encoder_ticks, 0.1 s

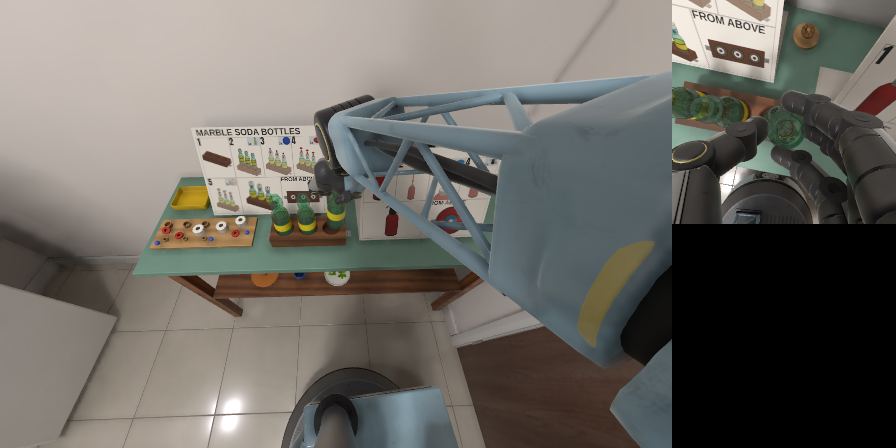R joints -74 11 25 107 -14 36 102, 0 685 238, 0 46 -89, 100 7 3, 30, tips 0 -26 175, 30 6 178, 0 27 179, -30 -3 175. Torso joints 335. Base. Head 83 55. Camera -52 275 675, 7 56 -82, 99 -12 0
1203,2177,2331,3265,1894,2463,3212,30,0,-26,175,30,6,178,0,27,179,-30,-3,175,335,0,0,2048,2996,2679

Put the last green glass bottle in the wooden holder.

1209,2189,2353,3264,1886,2453,3217,16,0,-16,171,30,4,177,0,11,174,-30,-2,175,335,0,0,2048,2995,2679
